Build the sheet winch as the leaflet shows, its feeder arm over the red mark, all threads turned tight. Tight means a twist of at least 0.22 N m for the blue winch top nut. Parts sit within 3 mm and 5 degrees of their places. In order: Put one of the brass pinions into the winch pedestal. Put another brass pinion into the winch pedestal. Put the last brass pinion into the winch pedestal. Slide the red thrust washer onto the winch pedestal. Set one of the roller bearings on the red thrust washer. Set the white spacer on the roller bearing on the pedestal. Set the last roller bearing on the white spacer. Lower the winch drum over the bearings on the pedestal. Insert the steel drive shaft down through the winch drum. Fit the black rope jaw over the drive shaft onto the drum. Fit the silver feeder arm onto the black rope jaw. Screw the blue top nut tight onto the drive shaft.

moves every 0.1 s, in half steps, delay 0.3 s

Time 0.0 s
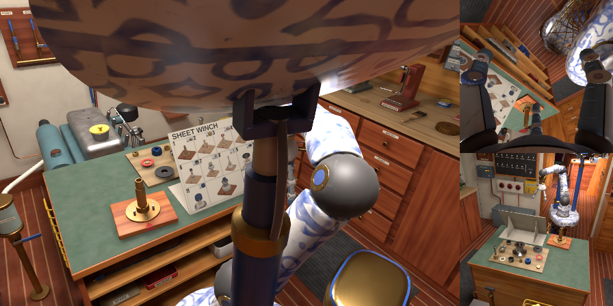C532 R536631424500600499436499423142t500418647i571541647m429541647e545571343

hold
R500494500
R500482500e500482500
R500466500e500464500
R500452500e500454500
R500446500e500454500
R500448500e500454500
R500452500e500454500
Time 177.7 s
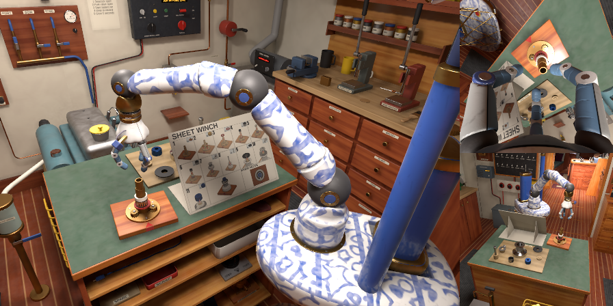C532 R434633447500600500423500564052t500467646i529517646m471517646e513566429

R509472475500498500500
R508482485500498500500
R502492493
hold
hold
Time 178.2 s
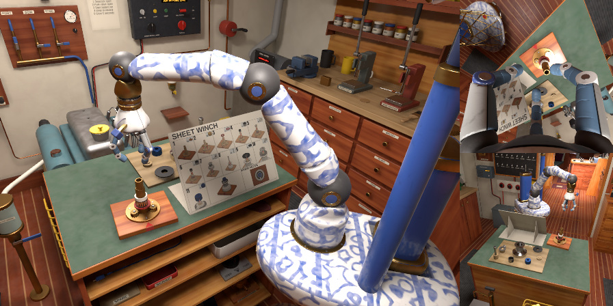C532 R438621438500600500421500561052t500467646i530517646m471517646e518561425

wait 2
B498497500
B493492500
B488486500
B483481500
B479475500
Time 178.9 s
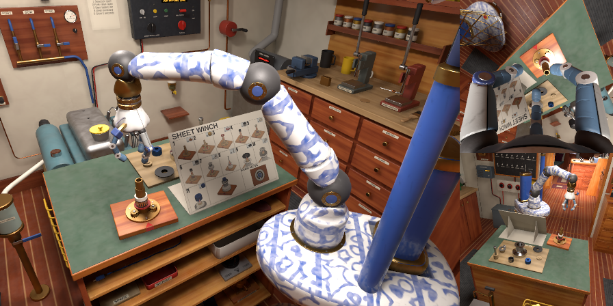C532 R438620437500600500421500561052t500467646i530517646m471517646e519561425

B475470501
B472466501
B470464501
B467461500
B466460500
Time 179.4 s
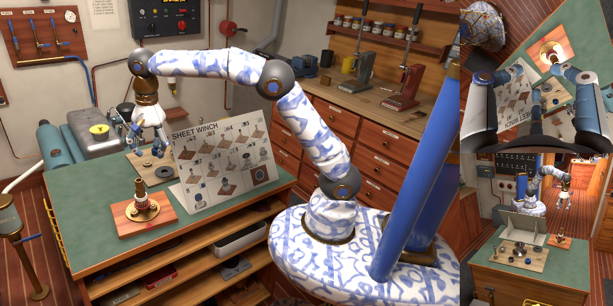C532 R449621446500600500421500561052t500467646i530517646m471517646e530561433

B465458500
B466459501
B466459501
B468462500
B470465500
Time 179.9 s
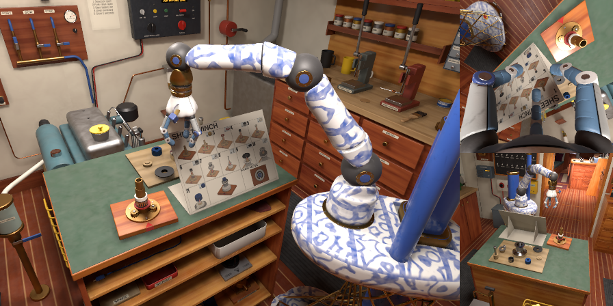C532 R470620462500600500420500561052t500467646i530517646m471517646e551561449

B473469500
B476472501
B480476501
B485482500
B490488500
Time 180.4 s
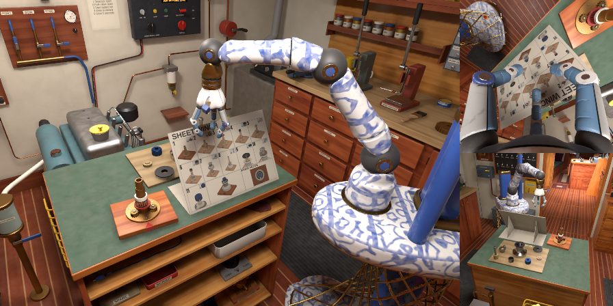C532 R490620478500600500420500560052t500467646i530517646m471517646e570561465

B495494500
B498496500
B499492500
B498483500
B497474500
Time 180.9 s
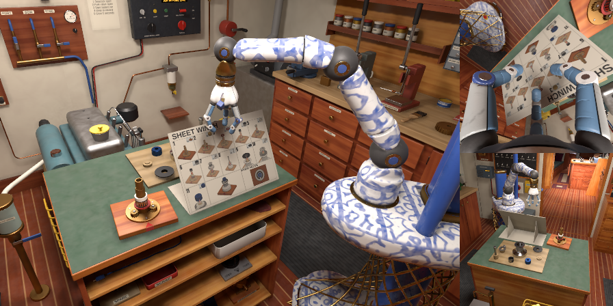C532 R499620484500600500420500560052t500467646i530517646m471517646e579561472

B496466500
B495460501
B495454501
B494447500
B494441503
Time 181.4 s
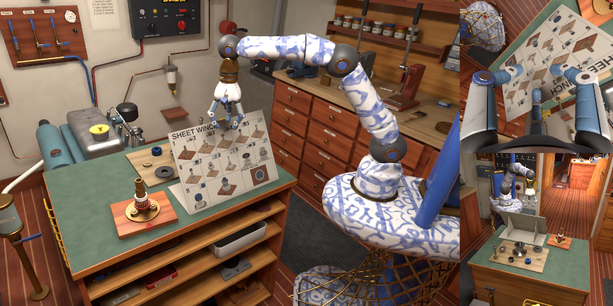C532 R501620492500600500420500560052t500467646i530517646m471517646e582561481

B494437505
B493441501
B493448499
B493451499
B494455499
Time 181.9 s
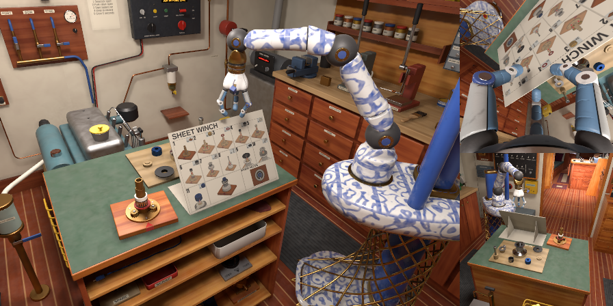C532 R510620520500600500420500560052t500467646i530517646m471517646e594558509

B494459499
B495464499
B496471500
R506502500 B498478500
B499486500
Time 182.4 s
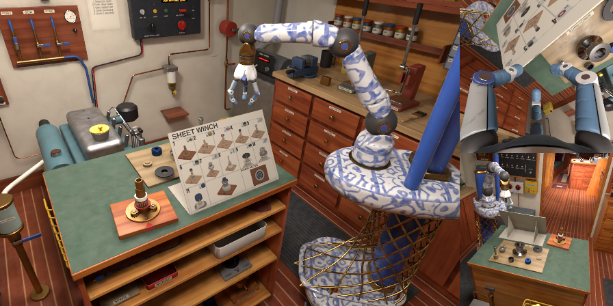C532 R518620544500600500420500560052t500467646i530517646m471517646e603558533

hold
B503495500
B510490500
B517481500
B524474500
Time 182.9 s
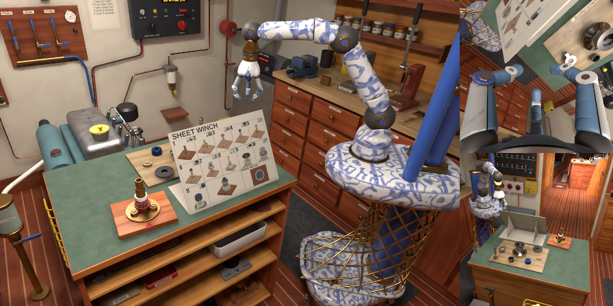C532 R521620554500600500420500560052t500467646i530517646m471517646e606558543

B529467500
B534463501
B537459501
B539457500
B541454500
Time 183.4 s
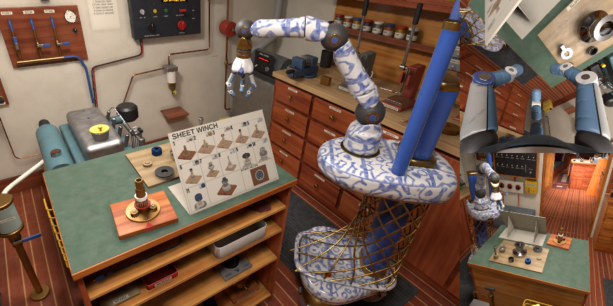C532 R514620565500600500420500560052t500467646i530517646m471517646e599558555

B541455500
B540456500
B538458500
B534462500
B530467500
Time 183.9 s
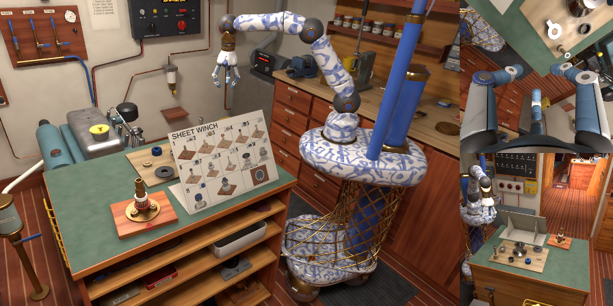C532 R498620592500600500420500560052t500467646i530517646m471517646e583558581

B524474500
B518481501
B511488500
hold
hold
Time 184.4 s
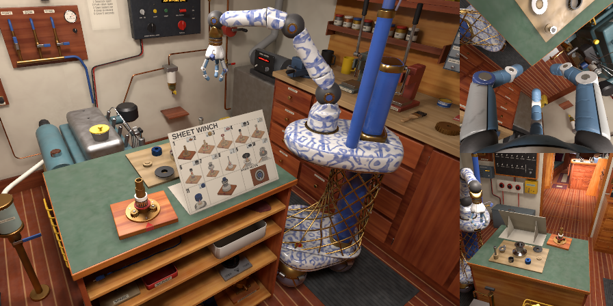C532 R485620613500600500420500560052t500467646i530517646m471517646e570558603

hold
hold
hold
hold
R506502500
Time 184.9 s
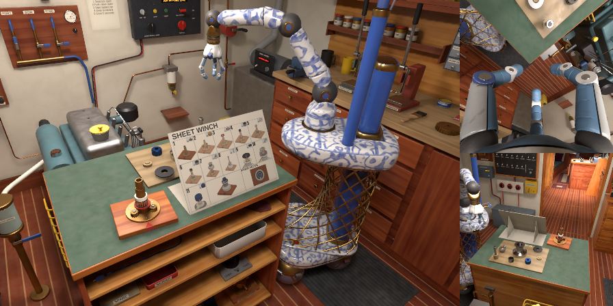C532 R483620616500600500420500560052t500467646i530517646m471517646e568558606

B503500500
B511501500
B520503500
B528504500
B530504500
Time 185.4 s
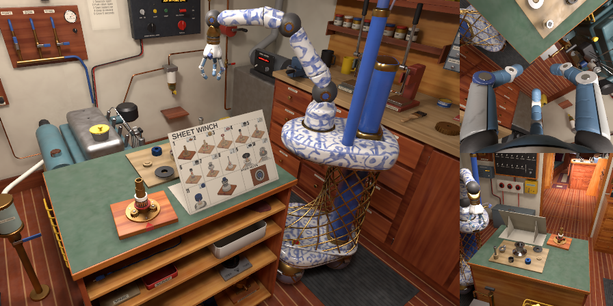C532 R483620616500600500420500560052t500467646i530517646m471517646e568558606

B527504500
B519503499
B510501499
hold
hold
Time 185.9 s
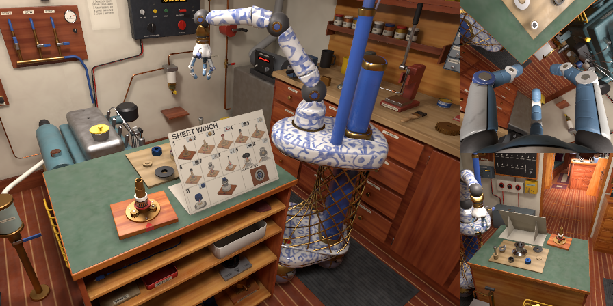C532 R470620617500600500420500560052t500467646i530517646m471517646e555558607

hold
hold
R504502504
hold
hold
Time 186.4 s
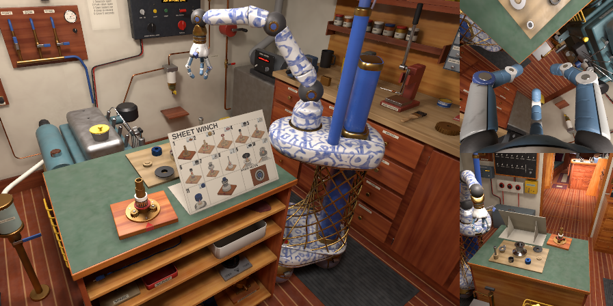C532 R468620617500600500420500560052t500467646i530517646m471517646e553558607

R502510496
R499520490500498500500
R491536478500496500500
R484550468500496500500
R477570456500494500500
R471584448499492501500
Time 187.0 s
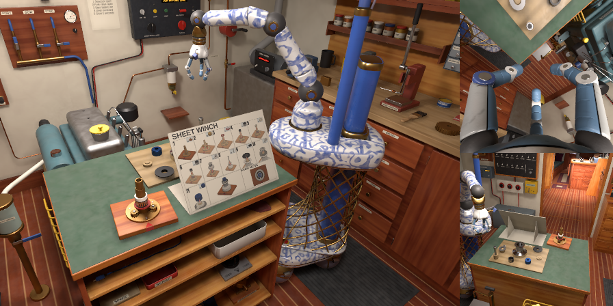C532 R467622616500600500420500560052t500467646i530517646m471517646e552558607

R469590445499492501500
R469590442499492501500
R469594442501492501500
R470594443500492503500
R471592445499492501500
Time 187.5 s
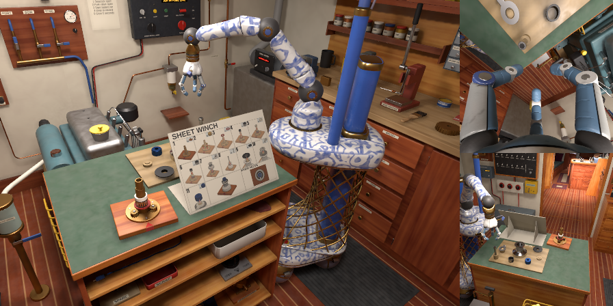C532 R460640604500600500417500555052t500467646i530517646m471517646e545564603

R471594445499492501500
R473590449499492501500
R479582457499494501500
R484568468500496503500
R490554477500496503500
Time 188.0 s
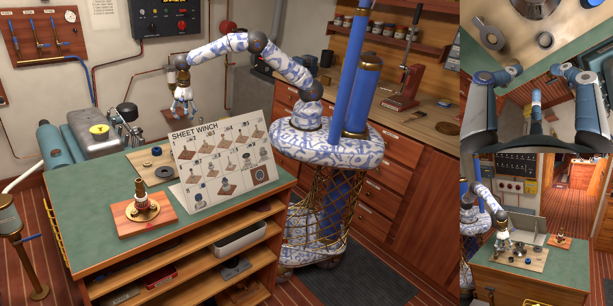C532 R452662590501600500413501550052t500467646i530517646m471517646e533576597

R496538487
R502524496
R504512502
hold
hold
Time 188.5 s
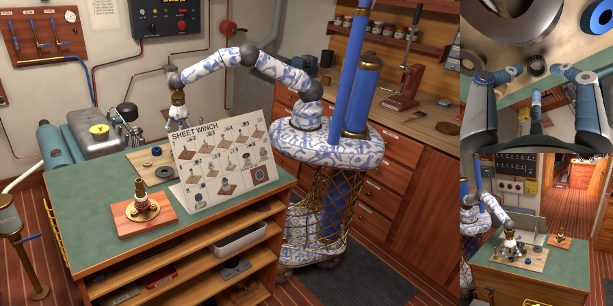C532 R446680580500600500411500546052t500467646i530517646m471517646e526587593

hold
hold
R508500503
hold
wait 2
R504508504500498500500
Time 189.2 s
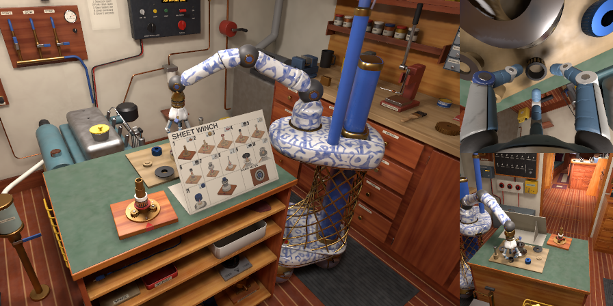C532 R446682580500600500411500546052t500467646i530517646m471517646e526588593

R503516506
R504528504
R506536503
R506532503
R506522503
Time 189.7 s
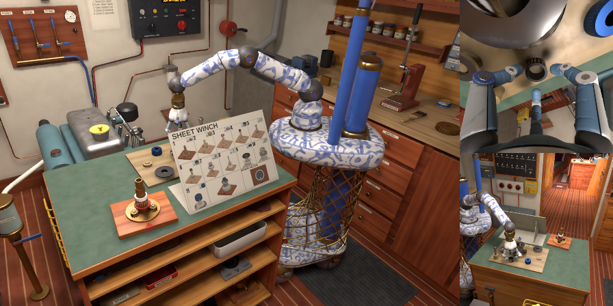C532 R446684580500600500411500545052t500467646i530517646m471517646e525588593

hold
hold
hold
Rt500505500i496498500m504498500
Rt500510500i491495500m509495500
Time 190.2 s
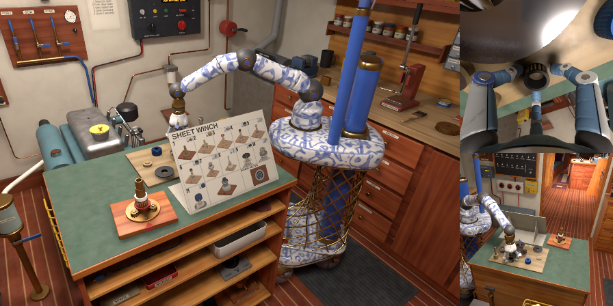C532 R446690580500600500411500545052t500467646i530517646m471517646e524592593

Rt500511500i490494500m510495500
Rt500511500i490494500m510494500
Rt500502499i497498499m503498499
Rt500506496i490494495m509494495
Rt500511494i484491491m515491491
Rt500513494i484491492m516491492
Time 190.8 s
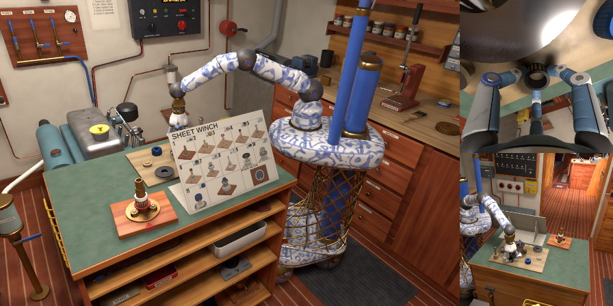C532 R446689580500600500411500545039t500474648i524514648m476514648e524591593

hold
hold
R506490503
R507478505
R511460515
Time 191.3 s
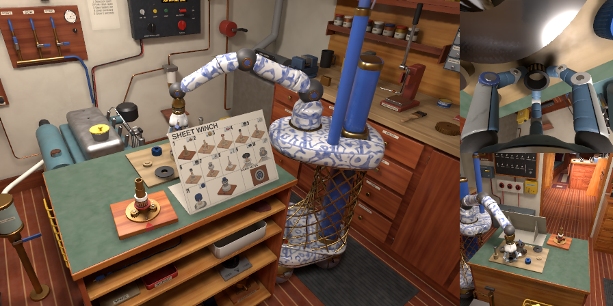C532 R446690580500600500411500545037t500474646i523513646m477513646e524591593

R516442523
R524424535
R529410547
R533402554
R533402554
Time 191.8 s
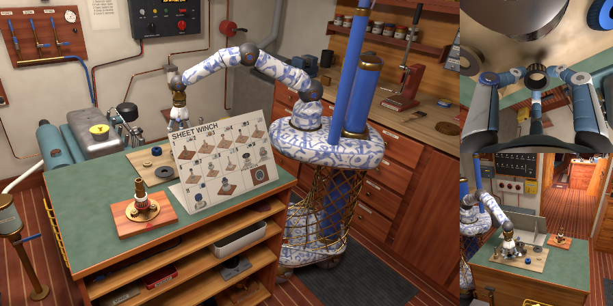C532 R448680583500600500411500545037t500474646i523513646m477513646e526586594

R533404554
R536402557
R536402557
R536404557
R536406557
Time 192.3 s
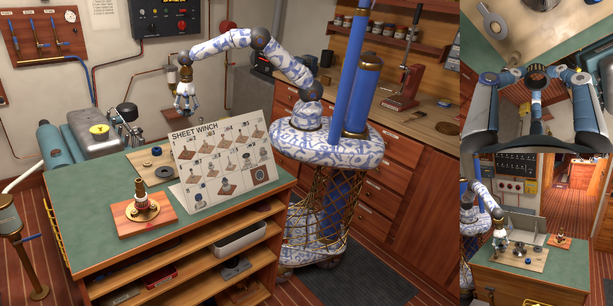C532 R455655596499600500411499545037t500474646i523513646m477513646e537571600

R536408557
R534410555
R530420551
R526436541
R521450535
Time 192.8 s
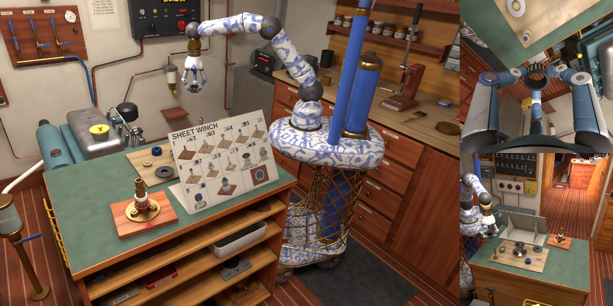C532 R463630610499600500411499545037t500474646i523513646m477513646e548561605

R516468523
R511482515i485490493m514491494
R508492509
hold
hold
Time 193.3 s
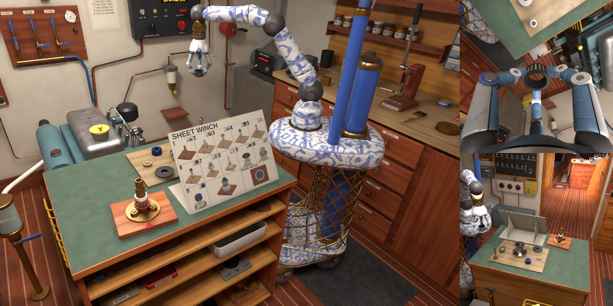C532 R467616618499600500411500545037t500474646i523513646m477513646e552558608

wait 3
R506504503
hold
R506504503
hold
hold
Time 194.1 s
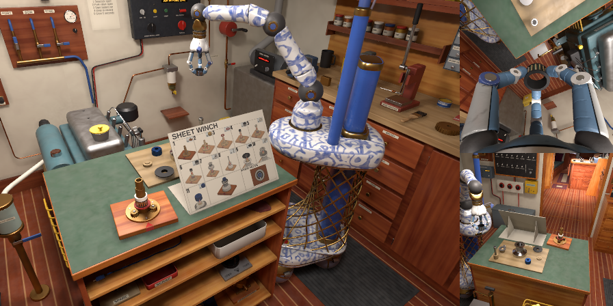C532 R468615619500600500411500545037t500474646i523513646m477513646e552558608

hold
B497502500
B492504500
B485508500
B479511500
B474514499
B469516499
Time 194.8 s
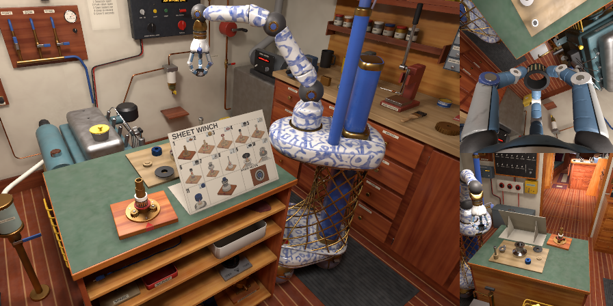C532 R469615618500600500411500545037t500474646i523513646m477513646e554558607

B464519500
B460522500
B457524500
B455524499
B453525499
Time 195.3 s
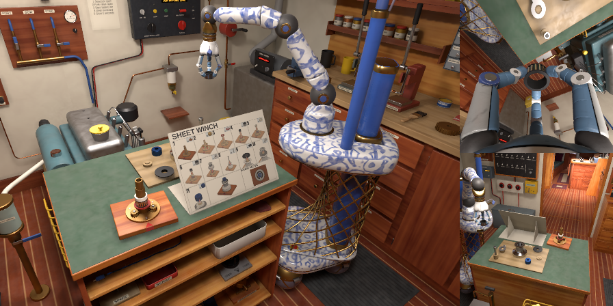C532 R481615608500600500411500545037t500474646i523513646m477513646e566558597

B453525499
B453526500
B453525500
B454525500
B457523499
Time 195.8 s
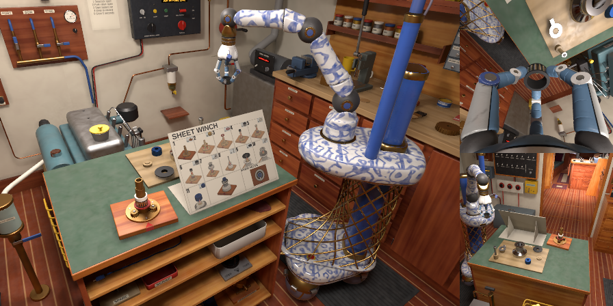C532 R502615591500600500411500545037t500474646i523513646m477513646e587558580

B460521499
B463518500
B466514501
B471511501
B477510500
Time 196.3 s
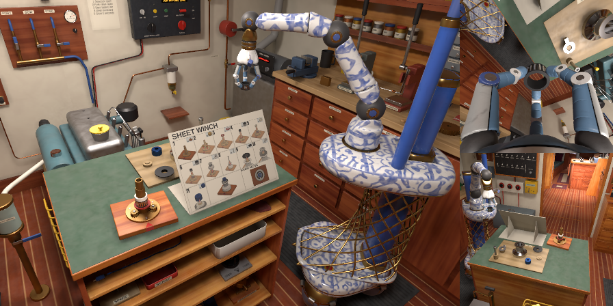C532 R521615576500600500411500545037t500474646i523513646m477513646e606558563

R491508487501500499500 B485508500
B492506499
B498505499
B502508500
R501500501 B504515500
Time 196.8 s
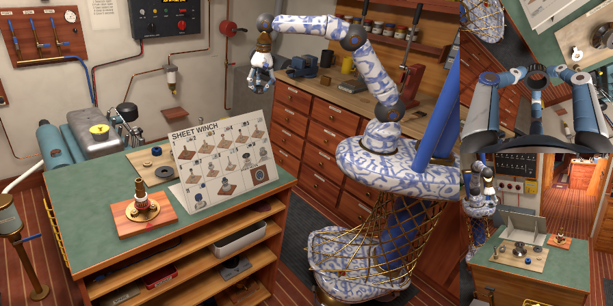C532 R535615566500600500411500545037t500474646i523513646m477513646e615561553

B505523500
B506532500
B508539500
B509546500
B510550500
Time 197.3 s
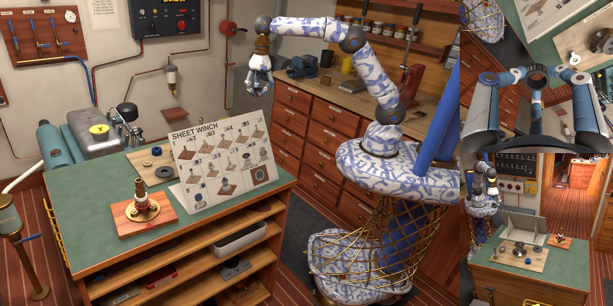C532 R532616561500600500411500545037t500474646i523513646m477513646e613561547

B512556500
B514560500
B514561500
B513561500
B512560500
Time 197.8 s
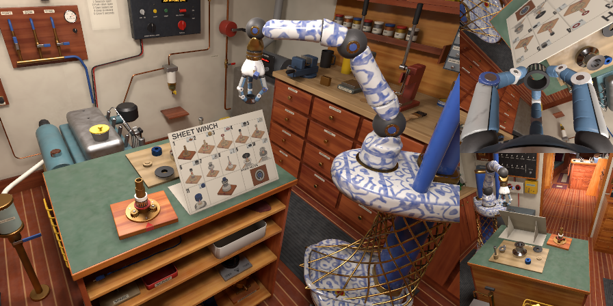C532 R523615537500600500411500546037t500474646i523513646m477513646e607558526

B512557500
B511553500
B510548500
B508541501
B508532501
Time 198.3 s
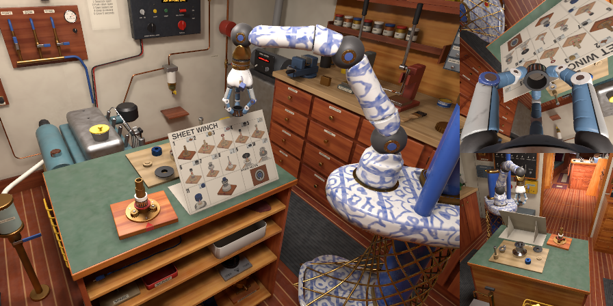C532 R510615507500600500411500546037t500474646i523513646m477513646e594558497

B507525499
B504518499
B500510501
B502505500
B508508500
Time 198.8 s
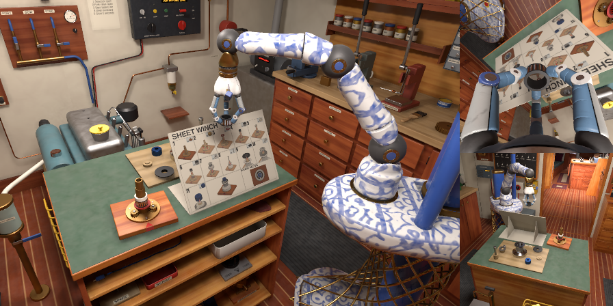C532 R501617495501600499411501546037t500474646i523513646m477513646e582561477

B515517500
B522525500
B528531500
B533537501
B537542501
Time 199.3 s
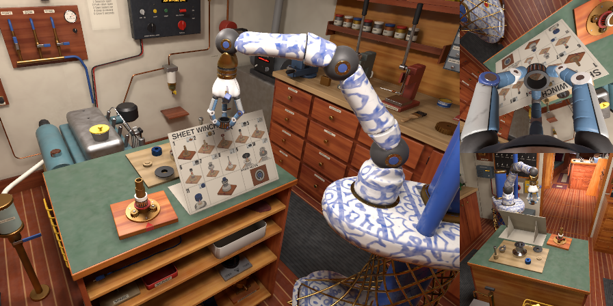C532 R498615484500600500411500545037t500474646i523513646m477513646e578561472

B540545501
B541547500
B542548500
B542547500
B540545501
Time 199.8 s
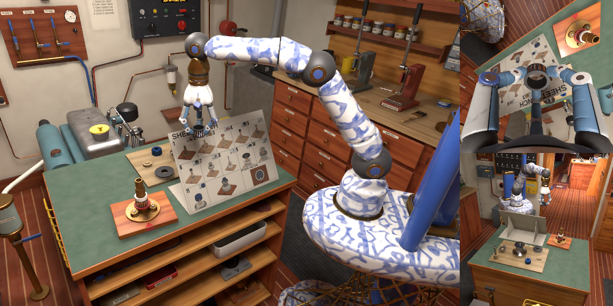C532 R477615468500600500411500545037t500474646i523513646m477513646e557561456

B538542501
B533538501
B528532500
B522525500
B516517500
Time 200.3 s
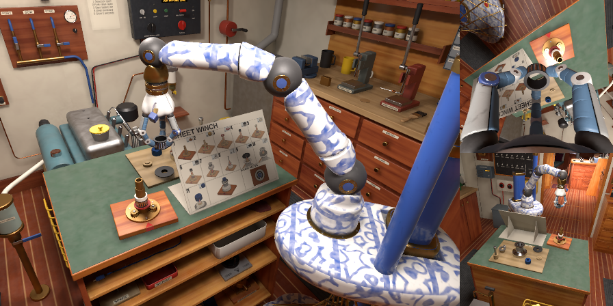C532 R451615449500600500411500545037t500474646i523513646m477513646e531561436

B509510501
hold
hold
hold
hold
